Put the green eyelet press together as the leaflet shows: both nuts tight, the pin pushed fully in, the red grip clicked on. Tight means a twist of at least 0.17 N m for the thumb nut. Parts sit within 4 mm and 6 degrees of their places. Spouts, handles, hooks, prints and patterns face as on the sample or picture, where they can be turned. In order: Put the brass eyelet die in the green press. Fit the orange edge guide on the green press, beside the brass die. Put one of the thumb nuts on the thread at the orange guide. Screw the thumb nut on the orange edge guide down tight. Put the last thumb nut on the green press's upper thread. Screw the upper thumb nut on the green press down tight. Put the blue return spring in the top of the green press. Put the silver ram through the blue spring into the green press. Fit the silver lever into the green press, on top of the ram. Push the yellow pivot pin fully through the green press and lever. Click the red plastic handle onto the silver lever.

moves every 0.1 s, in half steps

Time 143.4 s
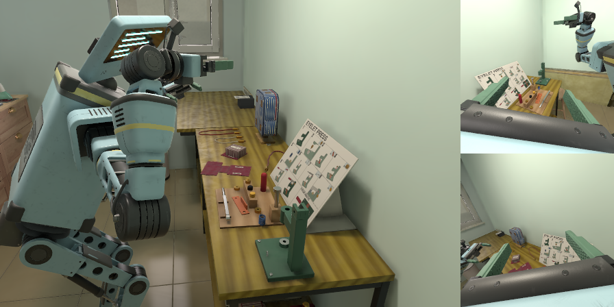C523 R487528461563506577578498437110e453595386 L455576576557507418420529447110e374631632

hold
B500499499
B499496497
B499492493
B498488489
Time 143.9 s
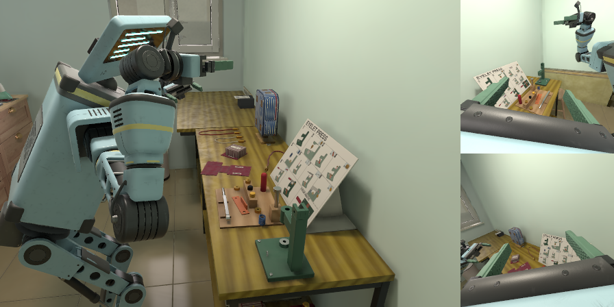C523 R487528459564506577577498436110e452595384 L456576573556507417420529448110e376631630

B497485486
B496481483
B496478479
B495475476
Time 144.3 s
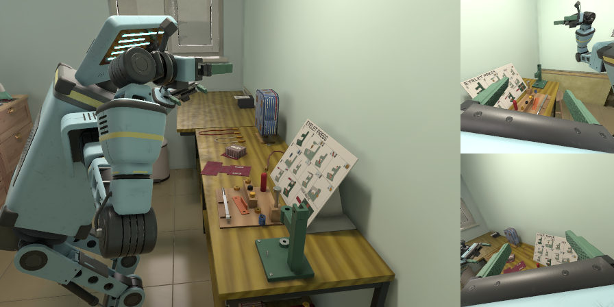C523 R487528444568506573574498432110e448595372 L462576561552507415417529452110e385631622

B494472474
B494469472
B494467470
B493465468
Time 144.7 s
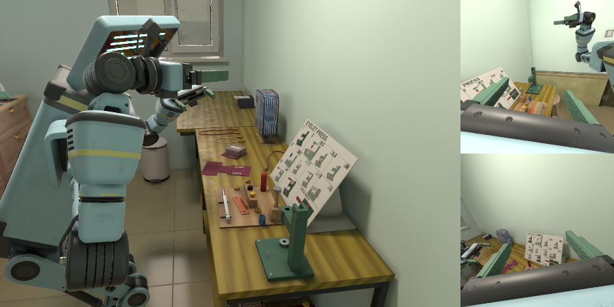C523 R486528421574506567568498426110e441595352 L471576539544507411413529460110e399631607

B493464467
B492463466
B492463466
B492462465
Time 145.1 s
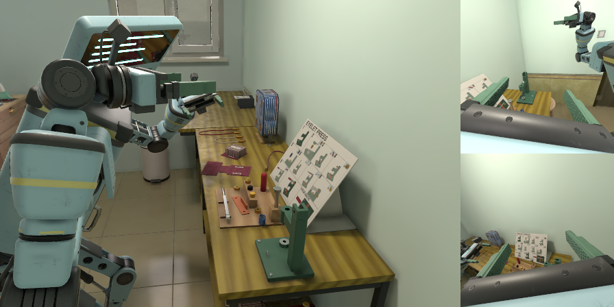C523 R481529393580506559560498420110e429595329 L479576512535507406410529469110e414631587

B492462465
B493463466
B493464467
B493465467
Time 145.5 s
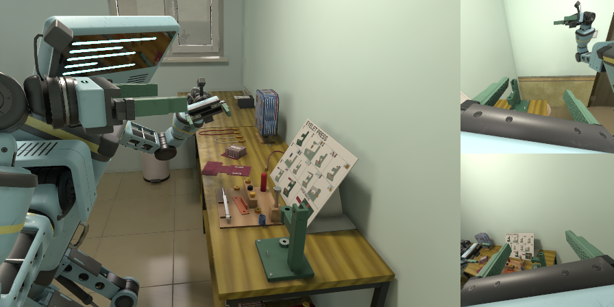C523 R474529365586506551551498414110e416595307 L484576484525507403407529478110e428631565

B493466469
B494468471
B494471473
B495474476
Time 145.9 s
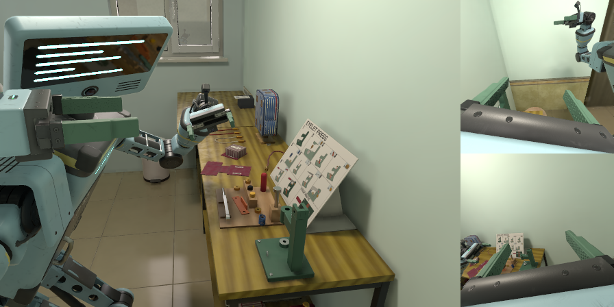C523 R465529342590506543543498410110e402595290 L486576459516507402405529487110e437631545

B495477479
B496480482
B497484485
B498487488
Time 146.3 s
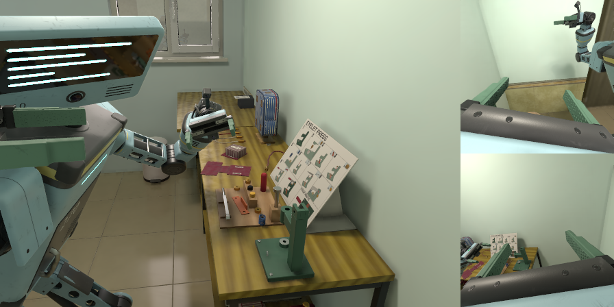C523 R458529328592506538538498407110e392595279 L486576444510507401405529492110e442631533

B498491491
B499494495
hold
hold
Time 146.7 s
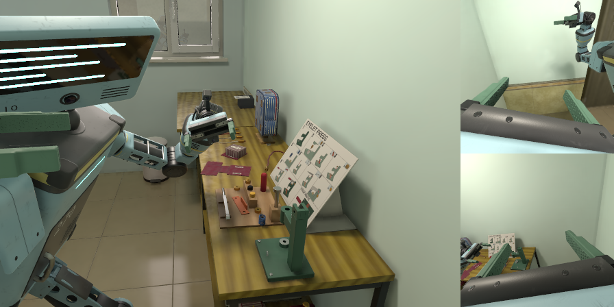C523 R456529324593506536536498407110e389595276 L485576439509507401405529494110e444631528

hold
hold
hold
hold
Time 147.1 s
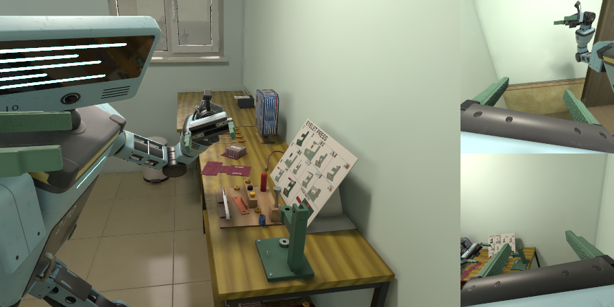C523 R456528324593506536536498407110e390595276 L486576439509507401405529494110e443631529

hold
hold
L500502500
L504506502502498503500
L509514506508494507500
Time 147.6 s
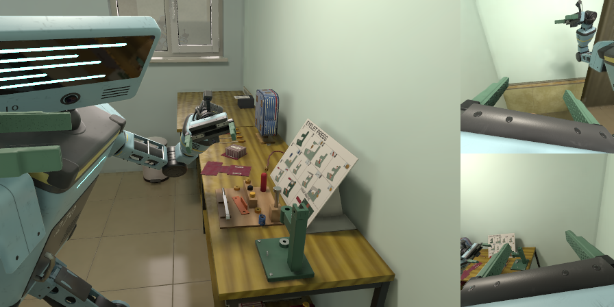C523 R456529324593506536536498407110e390595276 L486577440510509401404528493110e443631529

L514522509510488510500
L518532514512484513500e485480534
L523540520516480518500e481472545
L528546527520476520500e479466549
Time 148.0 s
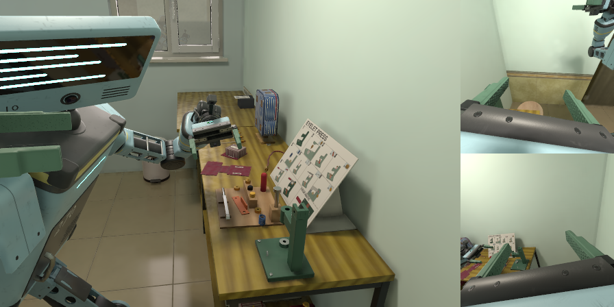C523 R456528324593506536536498407110e390595276 L491585443521521404403518483110e440627536

L529552535520472523500e473464551
L534558547521466524500e467460555
L535560559521462524500e461454557
L532562569520458523500e455448557
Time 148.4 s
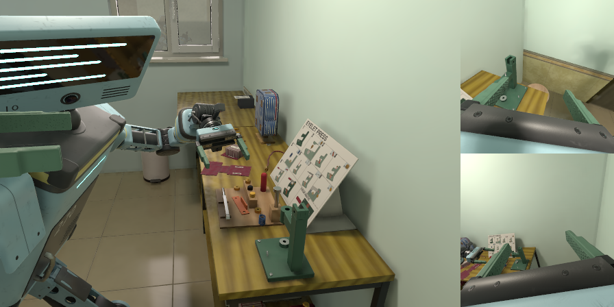C523 R456528324593506536536498407110e390595276 L498597455539540417409506460110e434618547

L529562581518456524500e450446556
L527558592517454522500e446442554
L523554600515450519500e442438549
L516550606513450518500e438436544
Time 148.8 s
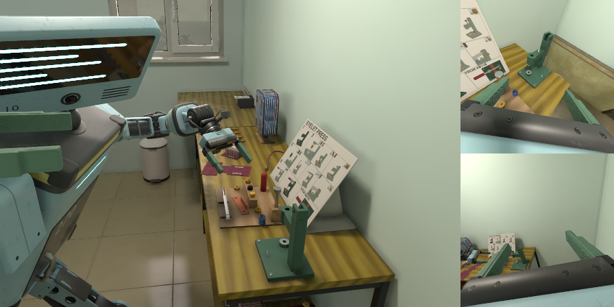C523 R457529324593506536536498407110e390595276 L504610475558556440429499430110e422605559

L506542611511450514500e435440537
L502534612508452511500e433442531
L495532609507454510500e435444524
L490524606505456506500e436446518
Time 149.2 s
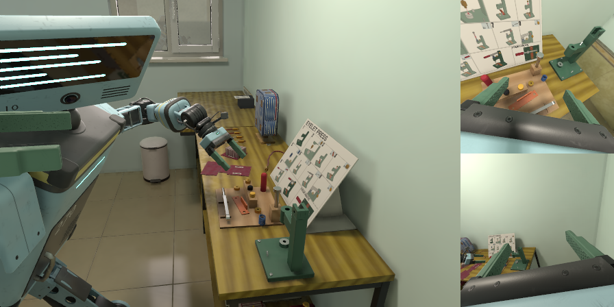C523 R456528324593506536536498407110e389595276 L504617497569563463454499411110e407592566

L485520599504460505500
L481514590502464503500
L481510580502468503500
L481506567501474502500
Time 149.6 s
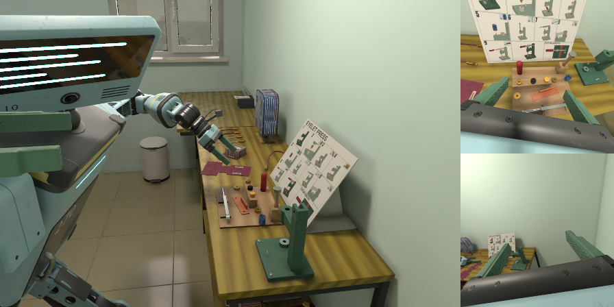C523 R456528324593506536536498407110e389595276 L500620517574565484480499402110e395582568

L482504556502478499500e463476501
L484504542502484499500
L491500527500490500500
L495500514500494500500
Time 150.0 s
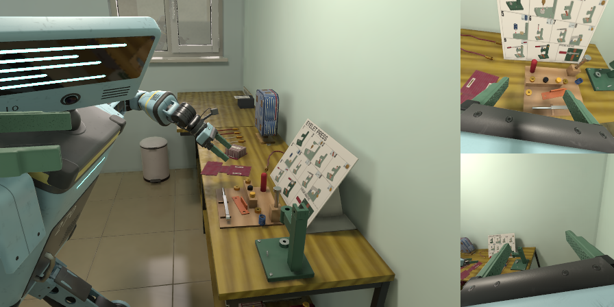C523 R456528324593506536536498407110e390595276 L497620527576565494493500400110e388578568

hold
hold
L508514501501500502460
L518532501501500502460
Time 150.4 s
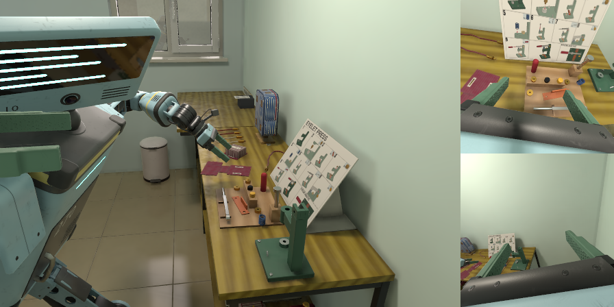C523 R456528324593506536536498407110e390595276 L498623527576565495493500400103e389578568

L528552501500500500460
L537566502500500500460
L538568504500502500460
L535562503500502500467
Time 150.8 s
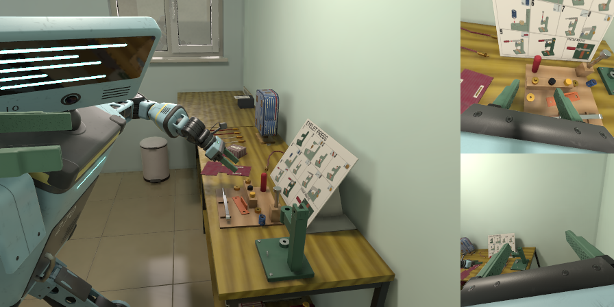C523 R457529324593506536536498407110e390595276 L505636528575565494492500400069e397585568

L527548502
L518532501
L508516501
hold
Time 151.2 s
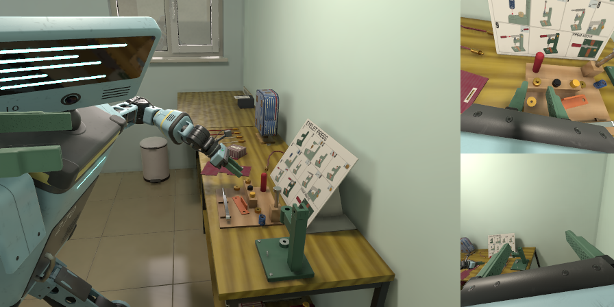C523 R456528324593506536536498407110e390595276 L509642528575565494492500400037e401590567

hold
hold
L512512499499500498500
L523522497
L529526495500500497500
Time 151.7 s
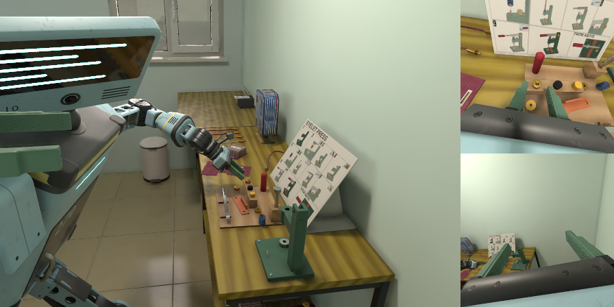C523 R456529324593506536536498407110e390595276 L512645527576565494492500400037e403593567

L529524495
L526524498
L523520500e522512493
L513512500e512506496
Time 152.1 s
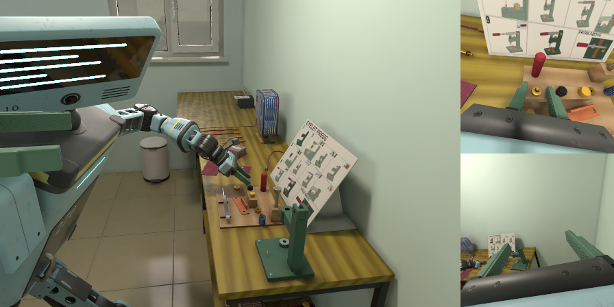C523 R456528324593506536536498407110e390595276 L517650527576564494492500400037e408598565

Le506500498
hold
hold
L500498500500500500463
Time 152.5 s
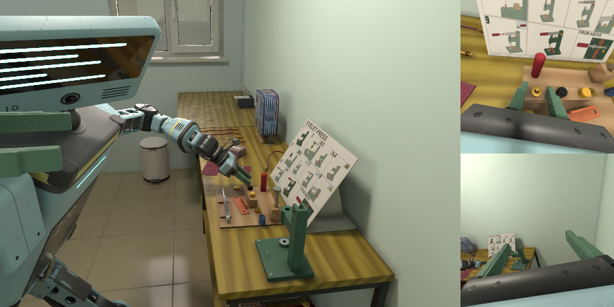C523 R456529324593506536536498407110e390595276 L517650527576564494492501400037e409598565

hold
hold
hold
L500498500
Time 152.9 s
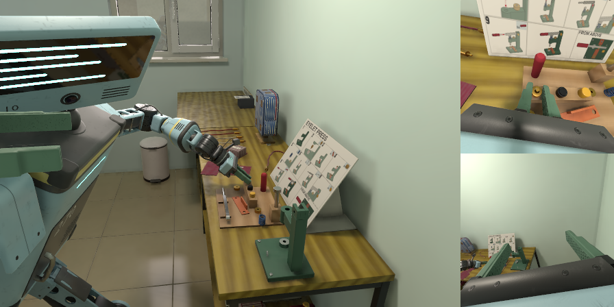C523 R456529324593506536536498407110e390595276 L517650527576564494492501400019e408598565

L500482500
L500462497
L498454484500502500500
L493454465500508500500
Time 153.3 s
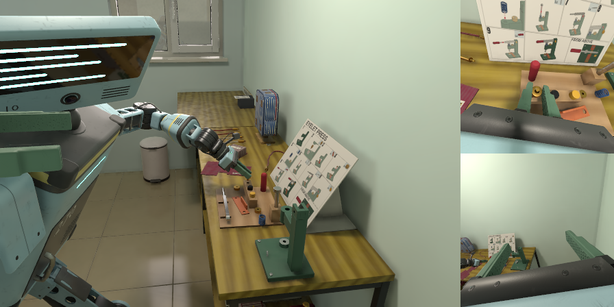C523 R456528324593506536536498407110e390595276 L517642524576564493491501400019e408596566

L488456438500514500500
L486460415498518501500
L490470397498522501500
L496480392500524500500
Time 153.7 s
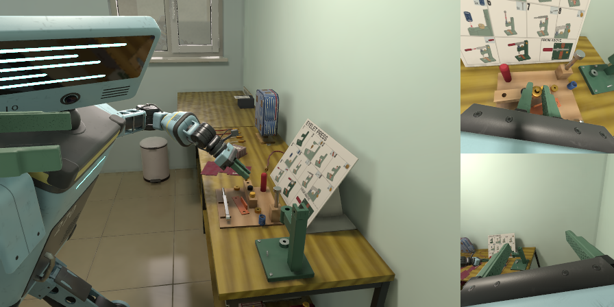C523 R456528324593506536536498407110e390595276 L515635505574564482477500403019e412597564

L505496391500524500500
L513508392500524500500e564532469
L522518393498524501500
L528520395498524501500
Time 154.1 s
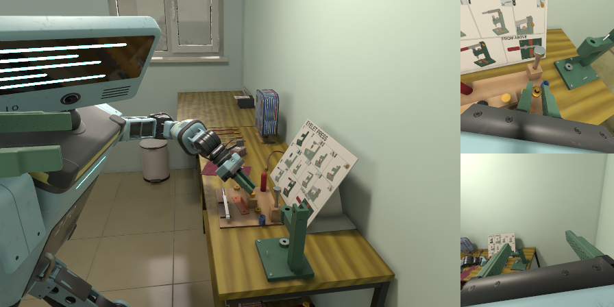C523 R456529324593506536536498407110e390595276 L518637482570565469460500409019e426605557

L531524399500524500500
L535526401500524500500
L542526403500524500500
L548526408499522498500e563522434
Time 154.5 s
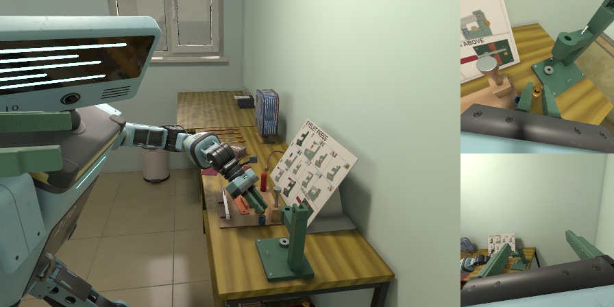C523 R456528324593506536536498407110e390595276 L525642462564565459445500416019e441613544

L550524417497520500500e557510439
L547522429498516501500
L537514449500512500500
L526510468499508498500
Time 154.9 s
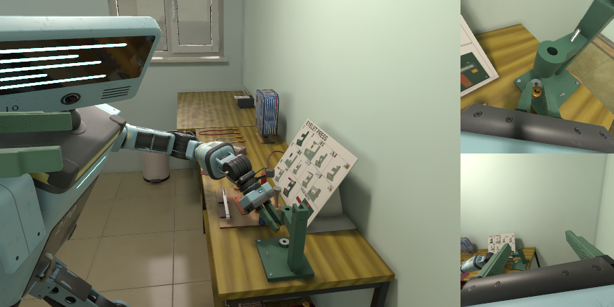C523 R457529324593506536536498407110e390595276 L535646446557565450435500424019e452615532

L512504486499504498500
hold
hold
hold
hold
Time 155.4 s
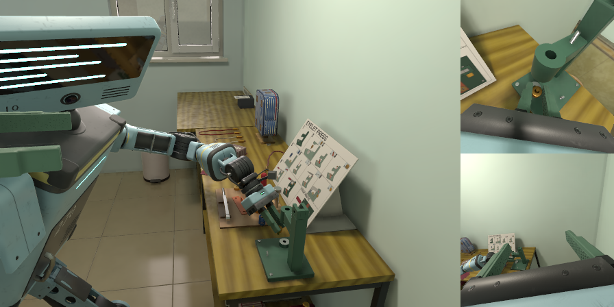C523 R456529324593506536536498407110e390595276 L536647445557565449434500425019e453615530

L513504490502502499500
L525508481
L523512480502502499500
L512516489502502499500
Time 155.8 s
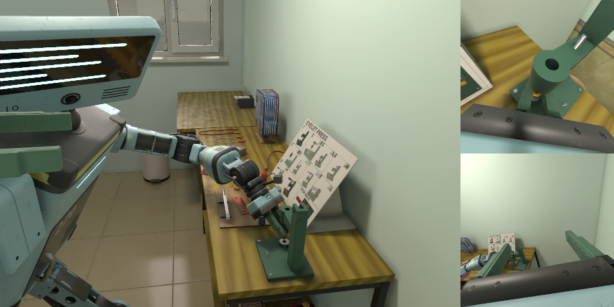C523 R457529324593506536536498407110e390595276 L540649442557565449433501426019e455616526

L505518496
L503520500
L501520502
L501524502
